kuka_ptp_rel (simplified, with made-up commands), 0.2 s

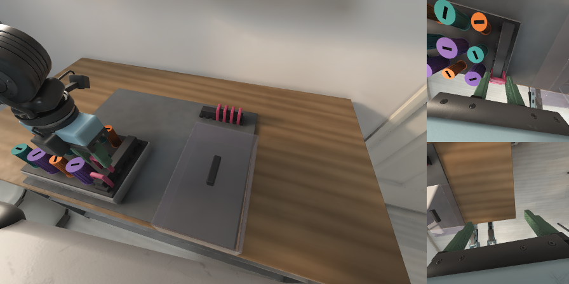R joints 14 133 41 112 133 -87 44, 411 -282 1083, 0 0 -100, 0 -100 0, 110. L joints 123 73 -79 137 -81 98 -119, 360 299 908, 0 0 -100, -7 -100 0, 33. Torso joints 330. Base. Head 11 52. Camera 212 15 1223, 60 12 -79, 20 -98 0

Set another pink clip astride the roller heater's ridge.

L: PTP_REL {A1 -0.74, A2 0.09, A3 -0.37, A4 0.16, A5 -0.93, A6 -0.58, A7 -0.06}
L: GRIP(0.0)
